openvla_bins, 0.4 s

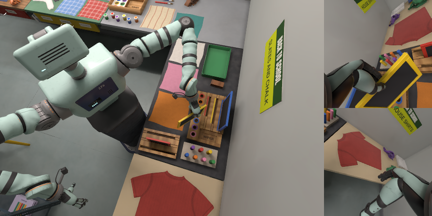R -392 404 725, -2 27 96, 66 73 -19, 81, tips 13 -10 103, 18 89 104, 3 90 105. L 174 31 863, 5 36 93, -51 -79 33, 5, tips 13 -30 105, 18 -47 105, 4 -47 106. Base. Camera 1049, -6 -35 -93

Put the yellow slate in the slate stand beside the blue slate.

128 128 128 128 128 128 255 128 128 128 128 128 128 128 128 128 173 109 133 125 113 87 0 128 128 128 128 128 128 128 128 128 128 128 128
